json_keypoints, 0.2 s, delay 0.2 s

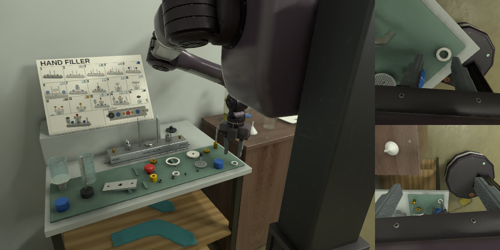R 420 -333 362, -1 0 -100, -96 -26 1, 110. L 363 -54 56, 0 1 -100, -68 -73 0, 42. Camera -404 382 531, 88 -28 -39, -31 -95 1
{"right": {"points": [420.5, -333.6, 482.3, 482.4, -316.0, 361.9, 356.9, -350.1, 362.6]}, "left": {"points": [363.0, -55.3, 175.5, 341.8, -77.1, 55.4, 383.9, -31.8, 55.6]}}

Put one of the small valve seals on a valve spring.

{"right": {"points": [420.7, -333.2, 482.3, 482.5, -315.7, 361.9, 357.1, -349.8, 362.6]}, "left": {"points": [354.7, -62.2, 163.0, 333.7, -84.9, 43.0, 375.8, -39.6, 43.0]}}
